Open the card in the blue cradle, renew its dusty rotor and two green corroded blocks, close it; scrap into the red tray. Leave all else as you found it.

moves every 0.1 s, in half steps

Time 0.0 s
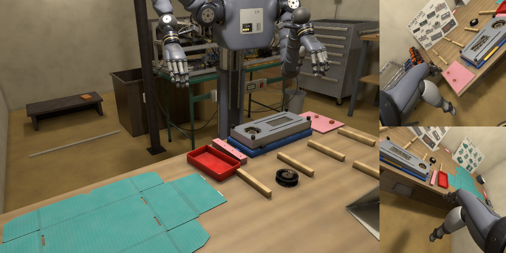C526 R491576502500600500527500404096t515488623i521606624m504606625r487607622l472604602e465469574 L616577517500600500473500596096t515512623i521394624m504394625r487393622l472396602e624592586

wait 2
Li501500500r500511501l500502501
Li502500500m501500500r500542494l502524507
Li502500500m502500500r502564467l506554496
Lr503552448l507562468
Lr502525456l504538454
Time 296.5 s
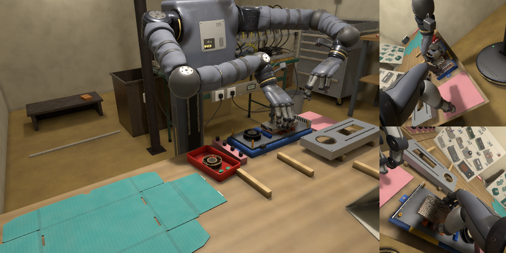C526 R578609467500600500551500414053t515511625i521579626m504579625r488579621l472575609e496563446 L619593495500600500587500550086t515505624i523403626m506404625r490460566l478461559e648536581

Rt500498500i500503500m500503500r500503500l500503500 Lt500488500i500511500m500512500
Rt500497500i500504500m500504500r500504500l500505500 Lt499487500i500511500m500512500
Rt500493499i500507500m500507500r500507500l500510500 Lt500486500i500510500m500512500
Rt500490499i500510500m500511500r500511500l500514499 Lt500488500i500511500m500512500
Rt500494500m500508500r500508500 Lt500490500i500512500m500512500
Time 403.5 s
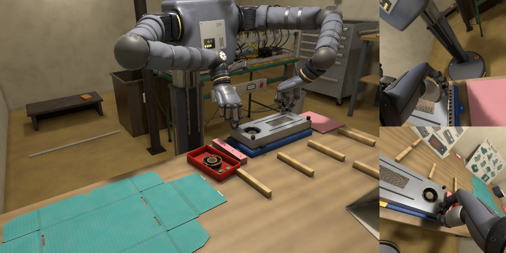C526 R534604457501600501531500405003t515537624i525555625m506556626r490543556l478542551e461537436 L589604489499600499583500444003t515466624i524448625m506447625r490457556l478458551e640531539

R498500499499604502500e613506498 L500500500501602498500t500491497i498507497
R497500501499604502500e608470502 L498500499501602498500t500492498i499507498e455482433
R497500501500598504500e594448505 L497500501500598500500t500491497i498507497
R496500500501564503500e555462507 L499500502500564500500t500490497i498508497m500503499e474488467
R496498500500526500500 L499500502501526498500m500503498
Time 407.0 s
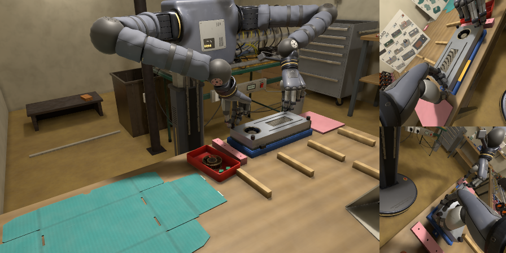C526 R534602457500600500557500582020t515529624i524564626m507565626r490541566l478539560e447526438 L589602490500600501494499600020t515471625i524436626m506436625r490460566l479461559e648530566

R502500501500394500500 L501500498498394499500e480542412
R500500500500394500500 L498500499498394499500
R498500499500394500500e594504491 L498500499500394500500e460538392
R498500499500394500500 L497500501503394499500e451528391
R500500500498394499500 L497500501503394499500e445494392
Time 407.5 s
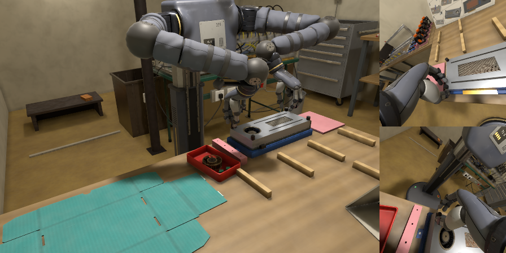C526 R534602457501600501462499593020t515529624i524564626m507565626r490541566l478539560e471530435 L589602490499600500413499549020t515471625i524436626m506436625r490460566l479461559e640540541

R500502500497396501500e584482506 L497502501501396498500e444462401
R498504499499416502500 L500502500502418497500e455460429
R498508499499446502500 L499506502503446499500e470470457
R500508500500472500500e521494504 L499508502503470499500
Re511492502
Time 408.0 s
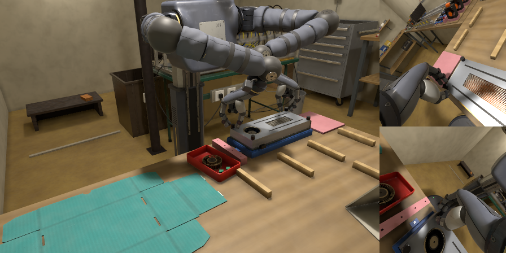C526 R534604457500600501419499559020t515529624i524564626m507565626r490541566l478539560e485527436 L589604490500600500400500497020t515471625i524436626m506436625r490460566l479461559e630533524

hold
hold
Rt500502500i500497500m500497500 Lt500496500i499503500m501502501
Rt500505500i500494500m500494500 Lt500494500i499506500m501504501
Lt500494500i500506500m500505500
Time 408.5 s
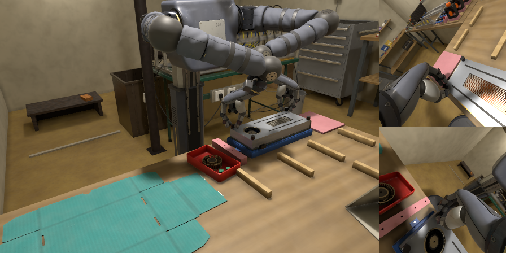C526 R534603457500600501419499559016t515531624i524562626m507562626r490541566l478539560e485527436 L589604490501600500400501496015t515468625i524438626m507438626r490460566l479461559e630533524

Rt500505500i500494500m500494500 Lt500494500i500506500m500506500
Rt499500500i500494500m500494500 Lt500495500i500506500m500506500
Ri500494500m500494500 Lt500500499m500505500
Rt500499500i499494500m500494500 Lt500500499i500501499m500506499
Rt500507499i499498499m499498499l501500499 Lt500493498i499505498m500502499
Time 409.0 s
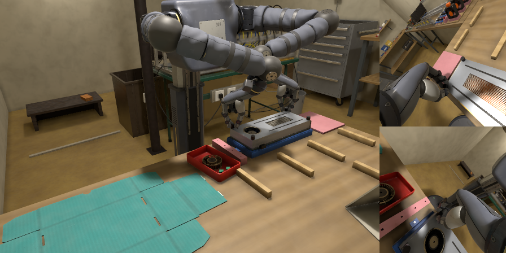C526 R534603457500600501419499559007t515532625i524554626m507554626r490541566l478539560e485527436 L589603490501600500400501496007t515466625i524443627m506445626r490460566l479461559e630533524

Rt501512497i498497498m499498497r500500497l501500497 Lt501487497i499507498m500502498r500500498l500499499
Rt501513496m499498497 Lt501486497i498508498m499502498r500500497l501500497
R500500500500502500500t501512497i499495498m500496498 L500500500500502500500
R499498502500534500500i499493498r500500497l501500497e498500499 L500500500499534502500r500500497l501500497e506462506
R499498502500576500500 L502500501499576502500t502488496m500503498r500500497e517442525
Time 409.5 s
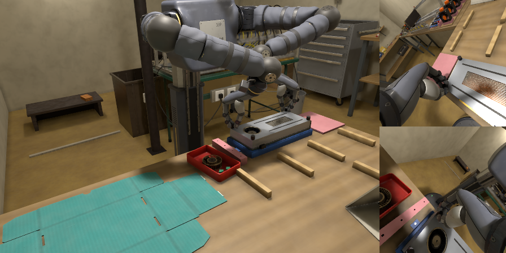C526 R534604457500600501425499566004t515535625i524555626m506554625r491541562l479539556e484526436 L589604489500600500400500506004t514463625i524444626m506446625r490460563l479461556e630530525

R497498501498598499500r500500497 L502500501500598500500t502489496m500503499l500500498
R497500501500602500500m500496498r499500497l500500498 L500500500500602500500t503487496i499508497r500500497l500500498
R499500502500604500500t503513496m500495498l500500498 L500500500500604500500t503486495i498509496m500504498l500500498
R499500502500604500500t504514495m499494497r500501497e407498505 L500500500500604500500t503485495i498509496m500505498r500499497l500499498
R497500501500602500500t504515495i498494497m499494497r500501498l500501498 L499500502500604500500e549498614
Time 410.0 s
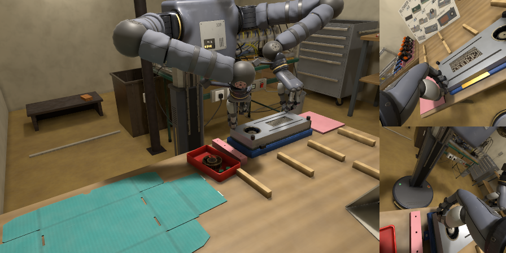C526 R534603457500600500520500598003t514535624i524554626m506553625r490541558l479539553e462528435 L589604489500600501455499589003t514463625i524444626m506446625r490460558l479460553e641520543

R497500501500602500500i498493497 L499500502498604499500i498509497m500504498l500499499
R499500502500602500500r499501499e419486520 L499500502499602502500r499499499l500499499
R497500501500600500500l500501499 L497500501502598501500
R496498502501578498500 L498500499499576502500
R498498503501548498500r500502499l500501500e475474510 L497500498499550502500i497510496m500505498r500499499l500499499
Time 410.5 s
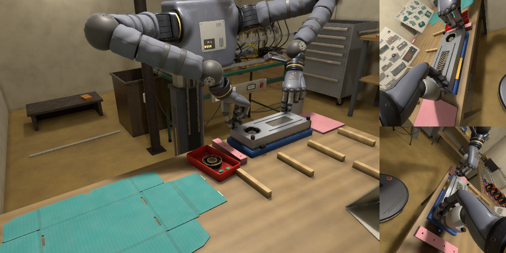C526 R534604457500600501586500551003t514536624i524554626m506554625r490542556l478541551e443524440 L590604489500600500535500594003t515463625i525444626m506446625r490459557l478459552e645512561

R498500503500530500500 L497498501499532502500
R498500503497526501500 L497498501500526500500
R498500503497526501500 L497500501500526500500t503486496i498509497m500504499r500499499e485472479
R498500503500526500500 L497500501500528500500t503487496e493490489
R498500503500526500500e495492504 L497498501500526500500t503485495m500504498e497498493
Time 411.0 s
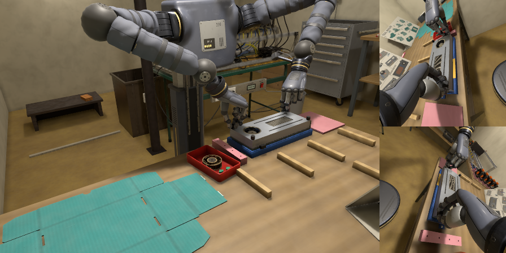C526 R534604457500600500596500528003t514536624i524554626m506554625r490543556l478541551e442518441 L590604489500600500558500582003t515463625i524444626m506446625r490457556l478458551e641504556

R498500503499526502500 L497500501500526500500e503508499
R498500503499530502500 L497500501500532500500i498510496
R498500503500534500500 L497500501500538500500
R498500503500538500500 L496500502500540500500e525580528
R498500503500538500500 L496498502500540500500e517574518
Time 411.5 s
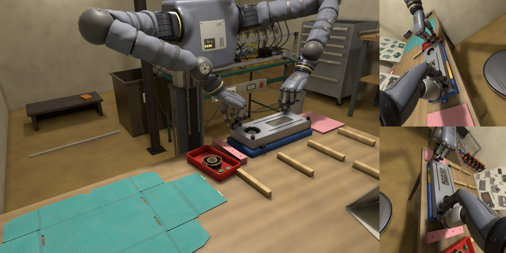C526 R534604457500600501600500500003t514536624i524554626m506554625r490543556l478541551e439520441 L590604489500600500578500562002t515463625i525446626m506446625r490457556l478458551e646515560

R498500503499540502500 L496498502500540500500e511560509
R498500503499554502500 L496500502500554500500e504564490
R498500503497574501500 L498500503500576500500
R498500503497588501500 L498500503502590501500
R499500502498598499500e573538475 L496500502503598499500
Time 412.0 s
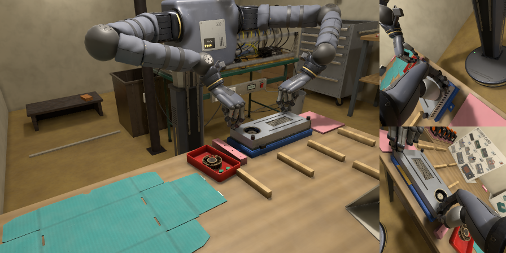C526 R534603457500600501578501437003t514536624i524555626m506554625r490543556l478541551e442531440 L590604489500600500600500499002t515463625i525446626m506446625r490457556l478458551e646530555

R499500502500602500500t504513496i498490496 L498500503501602498500
R499500502499604502500 L498500503500604500500e465506416
R499500502498604503500 L498498503501606498500
R499500502498604503500e616524493 L498498503501606498500e453496421
R499500502499604502500e613484498 L498500503501604498500e453484425
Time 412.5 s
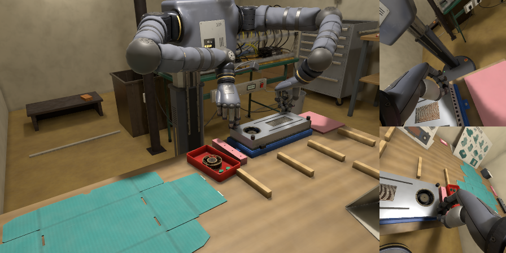C526 R534604457501600501493502400002t515536624i525554626m506553625r490543556l478541551e469540435 L589604489499600499556500417002t515463625i525446625m506446625r490457556l478458551e636531533

R499500502498602503500m500496499e608456505 L500498504501604498500e453476437
R499498502498584503500e581452506 L501498503501584498500
R499498502499544502500 L501498503502544497500t503484495m500502499
Rt503512496i497492497m500497498
Rt503510497i497493497m500498499 L501498503499502497500
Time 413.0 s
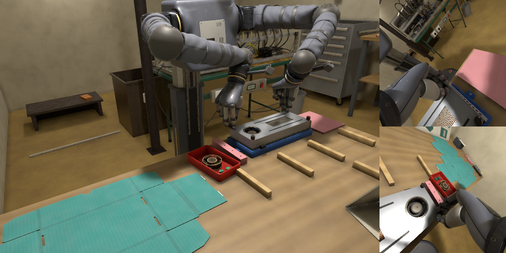C526 R534604457501600501447501415003t515535624i524554626m506553625r490543556l478541551e485532436 L589604489499600500511500401002t515463625i525446626m506446625r490457556l478458551e629528523

hold
Rt502506499i499496499m500499500 Lt502491497i498505498m500502499
R499498502t500501500i501499500m500499500e507484500 Lt500499500i500501500m500501500
R499496502500492500500t500499500i501501500m500501500e504472500 L501496503501492498500t500502500i500499500m500499500
R499494502500478500500t500498500i500502500m500503500e500464500 L501492503501478498500t500503500i500498500m500497500
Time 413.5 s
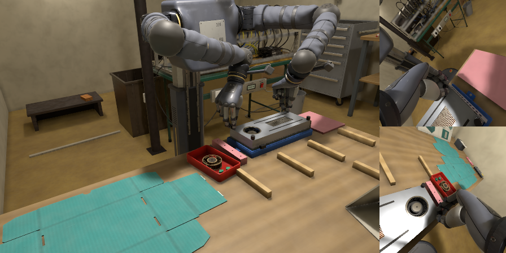C526 R534603457500600501451501413006t515534625i525556626m506554626r490543556l478541551e486529436 L589603489499600501515501401006t515466625i526444626m506446625r490457556l478458551e629528523

R500492500500456500500t500497499i500503499m500504499 L501492503498454499500t500503500i500496500m500495500
R500496500500426500500t500493499i500508499m500510499r500499502l500500502 L502496501498424499500t500505499i500492499m500492500r500501502l500501501
R499500502500402500500t500495500i499508500m500509500r500498503 L502500501500402500500t500505499i499492499m500493500r500502504l500501504
R500498500501394498500t500498500i499506500r500498507l501498505 L503500499500396500500t500503499i499495500m500495500l500501503e546506569
R500498500501394498500r500499504l500499503 L502500501500394500500t500501500r500501506l501501505
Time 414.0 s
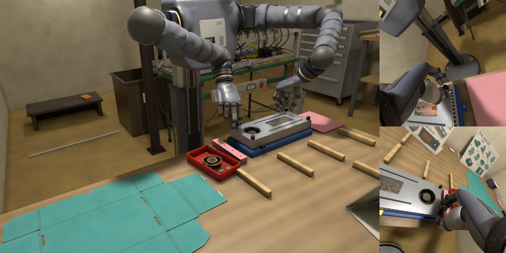C526 R534603457500600501528501404021t515528624i524565625m506564625r490541561l478540555e473521435 L589603489500600500581500441020t515471624i525436625m506437625r490459560l478459554e638529536

R499498502501396498500l501497504 L499498502500394500500
R499498502499396497500r500500502l501499503 L499498502498394499500t500499500i499500500r500500504l500500503
R500500500499394497500i500499500 L502500501498396499500r500500502l500500502
R500498500501404498500r500500502 L502500501499406502500r500500502l500500502
R501498498501428498500r500500502l500500501e471458520 L500498500499428502500r500500502e513462546
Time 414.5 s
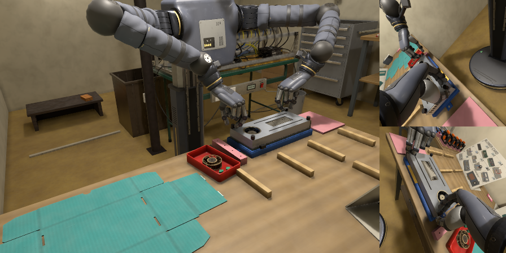C526 R534602457499600500594501465020t515529624i524564625m506565625r490541564l479539558e447514440 L589602489500600500595500530020t515471624i524436625m506436625r490459565l478460558e647529558

R502500497501446498500l500500501 L500500500499444502500
R501500498501450498500 L501500498500450500500l501501501
R499498497500454500500r500499501e517460506 L500500500500454500500e498458511
R500498500500460500500e508482503 L499500502498460499500
R500500500500466500500e503496499 L499498502498466499500
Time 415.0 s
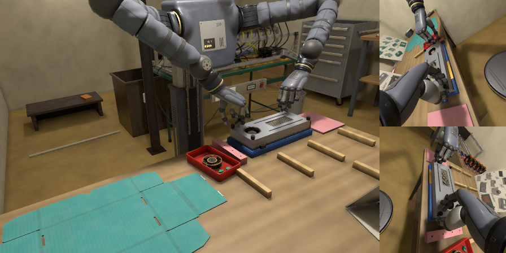C526 R534602457500600500600500507020t515529624i524564625m506565625r490540566l479539559e449504442 L589603489500600500574500567020t515471624i524436625m506436625r490459566l479461560e646518563

R499500497500468500500e506500499 L498500499500468500500e490458489
R501500498500468500500e499508497 L501500498502468501500
R502500501500468500500 L502500501502470501500
R501500503500468500500 L498500503500470500500e501502506
R499500502500462500500e469570492 L497500501500462500500
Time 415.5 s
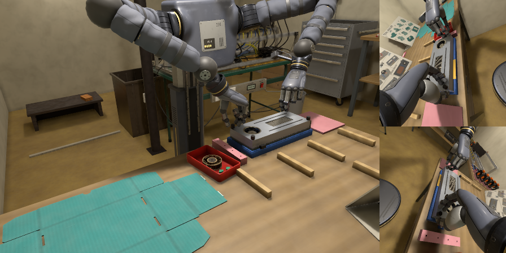C526 R534602457499600500593501536020t515529624i524564625m506565625r490540566l479539559e447510441 L589602490500600500552500585020t515471624i524436625m506436625r490459566l479461560e645511562

R499500502500448500500e475586491 L498500499501448498500
R499500502501434498500e492584490 L503500499501434498500
R500500500501424498500 L504498498500424500500
R501500498500410500500 L501500498497410501500
R501500498500398500500 L501500498498398499500e487548430
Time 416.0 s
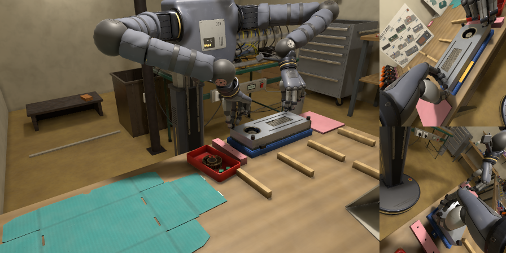C526 R534602457500600500548500588020t515529624i524564625m506565625r490540566l479539559e449527437 L589602490500600500484500599020t515471624i523436625m506436625r490459566l479461560e647527562

R500500500500394500500 L499500497500394500500e473532400
R500500500500394500500e596504487 L499500497500394500500
R498500499500394500500 L498500499501394498500
R500500500498394499500e591496498 L499500502501394498500e447526397
R500500500497394501500e588484504 L498502503503394499500e443490403
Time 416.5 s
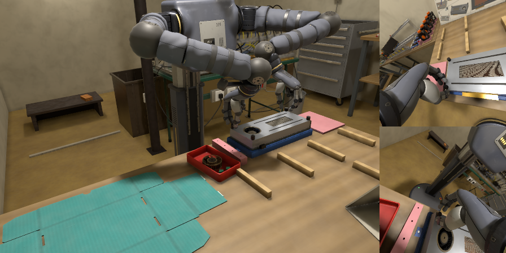C526 R534602457501600501462500593020t515529624i524564625m506565625r490540566l479539559e473530435 L589602489499600499413500550020t515471624i523436625m506436625r490459566l479461560e638536536

R500500500497404501500e574478507 L499502502503404499500e448458415
R498506499499432502500 L500506500501430498500e461464442
R498508499499460502500 L500506500501458498500e474478470
R500506500500482500500 L499504502503482499500
hold
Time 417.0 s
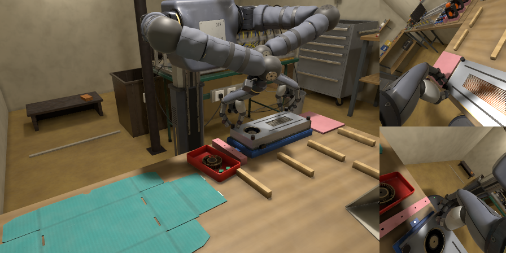C526 R534604457500600500419500558020t515529624i524564625m506565625r490540566l479539559e485527436 L589604489500600500400500496020t515471624i523436625m506436625r490459566l479461560e629529523

hold
hold
Rt500504500i500495500m500495500 Lt500495500i500505500m500504500
hold
Rt500504500i500495500m500495500 Lt500495500i500505500m500504500
Rt500504500i500495500m500495500 Lt500495500i500506500m500504500
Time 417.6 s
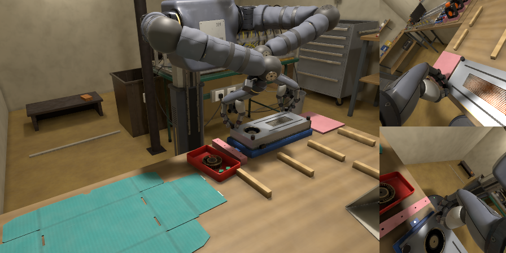C526 R534604457500600500419500559012t515532624i524559625m506559625r490540566l479539559e485527436 L589604489500600500400500496010t515466624i524441626m506440625r490459566l479461560e629529523

Rt500499500i500495500m500495500 Li500505500m500504500
Ri500495500m500495500 Lt500501500i500506500m500504500
Ri500494500m500495500 L500500500i500501499m500505500
Rt500502500i499498500m500499500 Lm500505500
Rt500507498i499498498m500499498r500500499l500500499 Lt501494498i499505498m500501499
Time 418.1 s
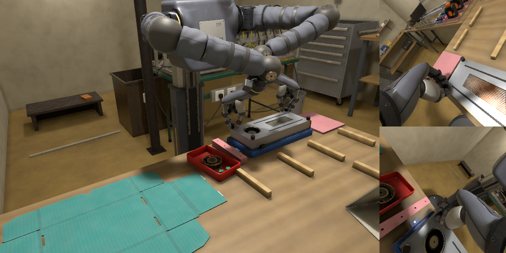C526 R534603457500600500419500559007t515532624i524554626m506554626r490540566l479539559e485527436 L589604489500600500400500496007t515467625i524443625m506445626r490459566l479461560e629529523

Rm500499498r500500497l501500498 Lt501489497i499507498m500502498r500500498l500500498
R500500500500516500500t501507498i499497498m500498498l501500497 L498500499500516500500t501488497i499508498m500503497r500500497
R500498500500556500500t501507499i499496499m500497499r500500497e470502495 L500500500499556502500t501490497l501500497
R499498502500588500500i499495499r500500497l501500497 L500500500499588502500r500500497e529462540
R499498502500600500500t501508498r500500497 L500500500498600499500t501490497r500500497l501499497
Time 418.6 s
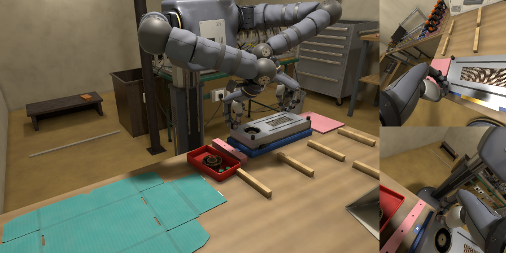C526 R534604457500600500454500589005t515534624i524554625m506554625r490540561l479539555e479528435 L589604489500600500409500541004t515464624i525446625m507445625r490460562l479461556e633525528

R499500502500602500500t502510497i498495498m500496498r500500497l500500498 L500500500498602499500t502489497i498506498m499505498
R500500500500604500500t502511497i498495498m500495498r500500497l500500498e410502504 L500498500500602500500t502487496r500500497l500500498e542462583
R499500502500604500500t502511496m500495497l500501498 L499500502500604500500i498507498l500500498e548490607
R497498501500604500500r500501498 L499500502500604500500r500499497l500500498e549518621
R497500501500602500500l500501499 L500500500500602500500t502487496l500499498
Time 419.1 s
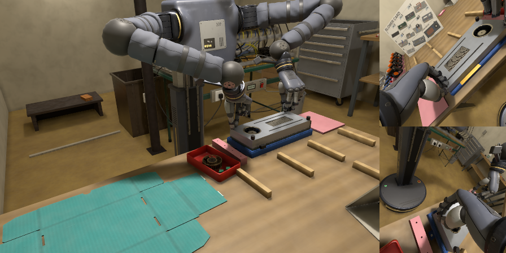C526 R534604457499600500547501588004t514535624i523554625m507554625r490540558l479540552e455527436 L589604489500600501482499598003t515464624i525446626m506445625r490459558l479460553e645521553

R497500501500600500500t503511497r500501499l500501499e421480521 L499500502500600500500r500499498
R497498501501590498500 L497500501500590500500
R497498501501562498500r499501499l500501499 L498500499499562502500i497508497r499499498l500499499
R499498502500538500500e489476507 L498500499499538502500
R499500502498528499500 L500500500502530501500t502489497i498507497m500504498
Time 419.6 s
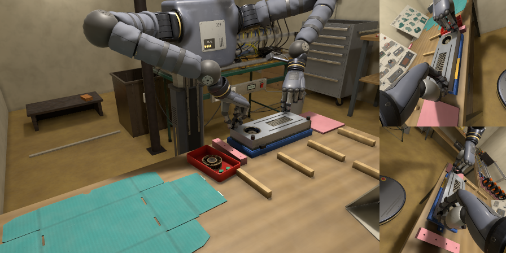C526 R534604457499600500590500544004t514535624i523554625m507555625r490541557l478541551e443522440 L589604489500600500543500590003t514464624i524446626m506445625r490458556l478459551e644509560

R499500502498526499500i499494497m499494497r500501499l500501500 L500500500502528501500t502488496m500505498r500499499e481458474
R496498502500526500500 L499500502500526500500t502491497i498507497m500504498e491482487
R498500503499526502500e498486503 L499500502500526500500i498506498m500503499e497496493
R498500503499526502500 L500500500500526500500t503489497e499502494
R499498502500528500500 L500500500498528499500t502491498e511526509
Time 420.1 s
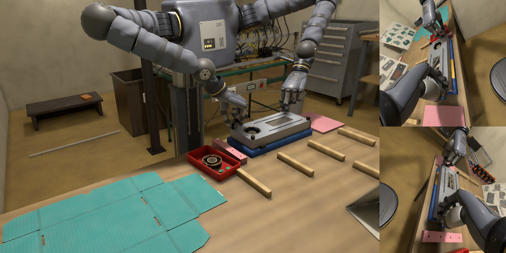C526 R534604457500600500598500520004t514536624i524554625m506555625r490542556l478542551e442517441 L589604489500600500564500577004t515464624i524446626m506445625r490457556l478459551e641504556

R499500502500534500500 L498500499498536499500
R498500503499538502500 L497500501500540500500t501489497i498507497e527580532
R498500503499540502500 L499500502500542500500t501487496i498507497e519576522
R499500502500540500500 L499500502500542500500t502486495i498508496m500503498e513564513
R498500503500550500500 L497500501500550500500t502489496i498507497m500503499e507558497
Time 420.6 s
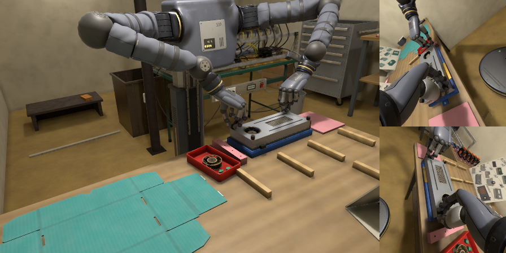C526 R534604457500600501599500484004t514536624i524554625m506555625r490542556l478542551e438523441 L589604489500600500588500548003t515464624i524446625m506445625r490457556l478459551e647521561

R498500503499568502500 L499500502500568500500t502490497m500502499
R499500502499586502500 L499500502500586500500t502489497m500503499
R497500501497596501500 L497500501500596500500t501490497m500503499
R497500501497602501500e588540473 L497500501500600500500t501491497m500502499e474514417
R499500502499604502500 L499500502500604500500t502489497m500502499
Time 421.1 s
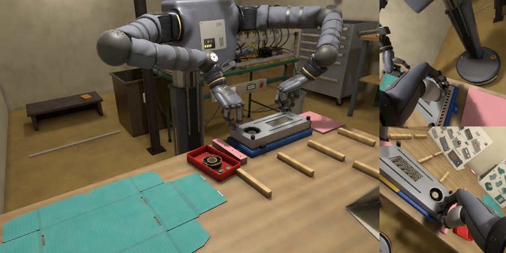C526 R534604457500600501554501416004t515536624i524555625m506555625r490542556l478542551e450534437 L589604489499600499594500467004t515465625i524446625m506445625r490457556l478459551e643530547

R499500502499604502500e613536482 L499500502501604498500t502487496m500503499e462500414
R499500502499604502500e614530492 L497500501501604498500t502486495i498508497
R499500502498604503500e614500496 L499500502499604497500e454490426
R499500502498602503500e609462500 L499500502499604497500e453478432
R497498501498594503500e591446506 L499500502499594497500
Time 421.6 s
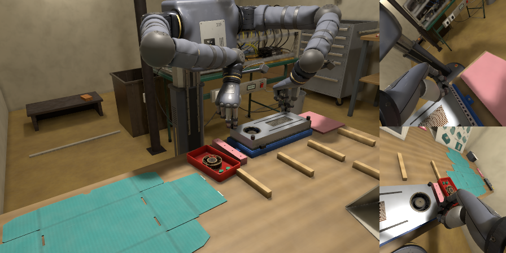C526 R534604457501600500462501407003t515536624i524555625m506554624r490542556l478542551e479536435 L589604489499600500527500404003t515464624i524446625m506446625r490457556l478459551e632529527

R497498501499558502500 L499498502501556498500
L499498502501520498500
Rt502509497i499495499m500496499r500501499
Rt502507498i499496499m500497499
Rt502505498i499497499m500498499e506490502 Lt501490497i498506498m500502499
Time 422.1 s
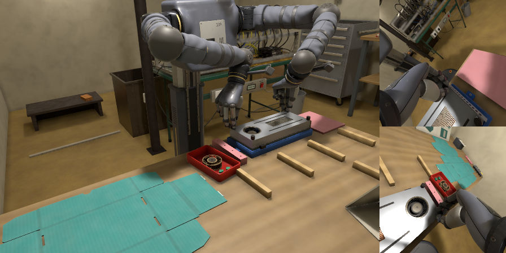C526 R534604457501600500447500415004t515535624i524554625m506554625r490543556l478542551e485533436 L589604489499600501511501401003t515464624i524446625m506445625r490457556l478459551e629528523

R499498502t500502499i499499499m500499499r500499500 Lt500497499i499502499m500501499
R499496502500496500500t500499500i500501500m500501500e506478502 L499496502499494497500t500501500i500499500m500499500
R497492501500482500500t500498500i500502500m500502500e502464501 L499494502499482497500t500502500i500498500m500497500
R497492501500464500500t500497500i500503500m500503500e487468499 L499492502498464499500t500503500i500497500m500496500
R499496502500434500500t500496500i500505500m500505500r500500501e467470496 L501494503498432499500t500504500i500495500m500494500r500500501e529504537
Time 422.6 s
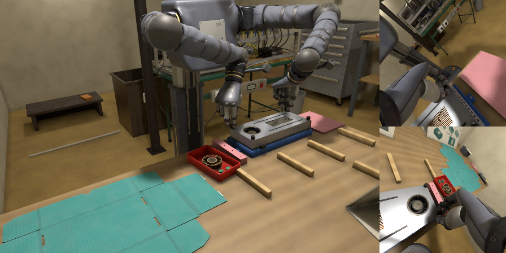C526 R534603457500600500465500406010t515532624i524558625m506557625r490542556l478542551e485526436 L589603489499600500530501405010t515468625i524443626m506442625r490457556l478459551e630528525

R500498500500408500500t500496500i500507500m500507500r500500503l500500503 L502498501498406499500t500506499i500491499m500493500r500503503l501502503
R500496500500396500500t500498500m500506500r500499504l501498505 L503498499498396499500i500493499r500502506l500502505e544500566
R499500502500394500500r500498507l501497504 L502502501500394500500t500501500i499496500r500501504l500502504
R499500502501394498500r500499505l501498504 L500500500500394500500r500500503e541496581
R499500502501394498500r500500504l500499504e376490516 L499500502500394500500r500500502l501500502
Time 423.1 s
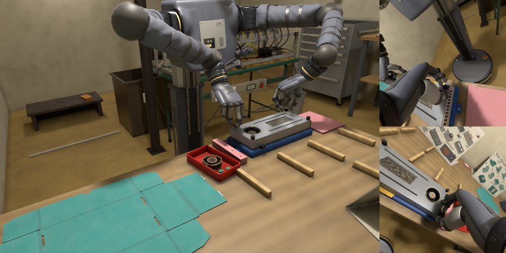C526 R534602457499600500558501419019t515529624i524564625m506563625r490540563l479539557e463518436 L589603489500600501596500472021t515472624i524435625m506436625r490460561l478461556e641528543

R500500500501394498500m500501500r500500502 L500500500498396499500t500499500
R500500500501400498500r500500502e420472525 L502500501497400501500r500500502e524482582
R501498498501420498500 L502498501499420502500r500500502l500500502
R503498499501442498500r500500501 L501498503499442502500r500500502
R501500498501450498500 L500500500500450500500r500500502l500500502e502474523
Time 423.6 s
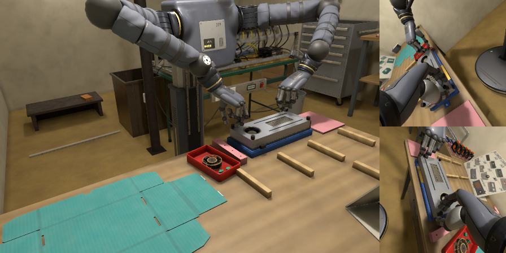C526 R534602457499600500598501481020t515529624i524564625m506564625r490540566l478539559e446511441 L589602489500600500589500545020t515471624i523436625m506436625r490460564l478461559e647524560

R499500497503452499500e523454508 L501500498500452500500r500500502
R499500497500458500500e514474504 L500500500500458500500
R500498500500466500500e504494500 L499500502500464500500
R500498500500468500500e503498499 L499500502500468500500
R501500498500468500500e501504498 L497500501500470500500e499486502
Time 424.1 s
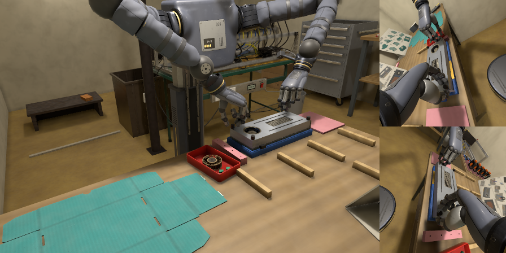C526 R534602457499600500599501516020t515529624i524564625m506564625r490540566l478539559e449504442 L589603489500600500568500574020t515471624i523436625m506436625r490460566l479461560e646515562

R501502498500470500500 L499500502500470500500e502508511
R502500501500470500500 L500500500500470500500e506522516
R501500503500466500500e469562492 L500500500500468500500e507538519
R499500502500452500500e472582492 L500502500501454498500e511556524
R497500501501436498500e489586491 L500500500501436498500
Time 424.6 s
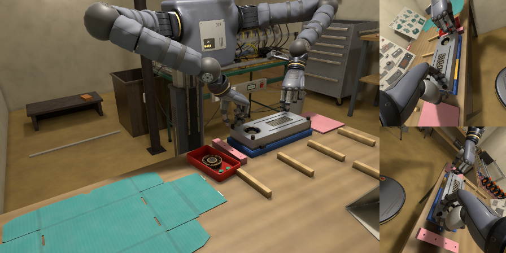C526 R534602457499600500589501545020t515529624i524564625m506564625r490540566l478539559e444517440 L589603490500600501543499590020t515471624i523436625m506436625r490460566l479461560e648523567

R498500499501426498500e515570488 L501500498500424500500
R500500500500414500500 L502498497497412501500
R502500501500400500500 L501498498497402501500
R502500501501394498500e586514484 L501500498500396500500e479540411
R501500498501394498500 L499502497500394500500
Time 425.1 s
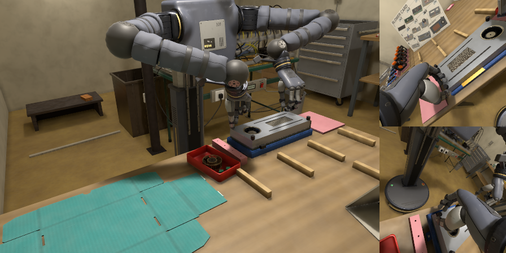C526 R534602457500600500516500599020t515529624i524564625m506564625r490540566l478539559e457529436 L589602489499600500453500588020t515471624i523436625m506436625r490460566l479461560e646535556

R499500497498394499500e595500492 L498500499501392498500e457538388
R498500499497394501500 L497500501501392498500e448524389
R497500501497394501500 L496502502503394499500e444488394
R499500502499398502500e581482506 L499502502503400499500e447456407
R500504500499422502500 L500504500501424498500e458458435
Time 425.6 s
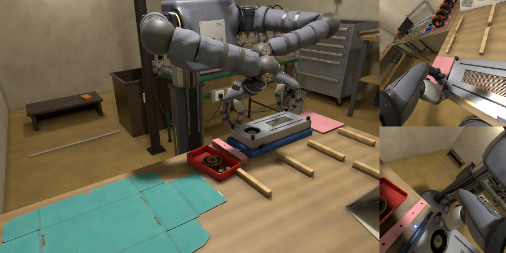C526 R534602457500600500429500570020t515529624i524564625m506564625r490540566l478539559e481528435 L589603489500600499401500512020t515471624i523436625m506436625r490460566l479461560e634537529

R501508498499452502500 L500506500501450498500e472472461
R500508500500478500500 L499506502503474499500
hold
R498498499498498499500
hold
